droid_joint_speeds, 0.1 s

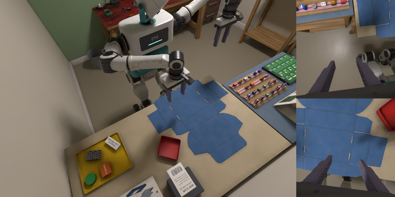R joints 111 21 -99 78 -68 91 -124, 508 -82 152, -1 5 -100, 1 -100 -5, 77. L joints -1 116 22 114 122 -97 32, 334 376 207, 0 0 -100, 0 -100 0, 60. Torso joints 275. Base. Camera 906 -395 824, -56 21 -80, 47 87 -10

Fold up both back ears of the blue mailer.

[-0.36, -0.13, -0.08, -0.87, -0.19, -0.07, -0.74, 0.47, 0.00, 0.01, 0.01, 0.00, 0.01, 0.00, 0.01, 0.53, 0.000, 0.000, 0.000, 0.00]
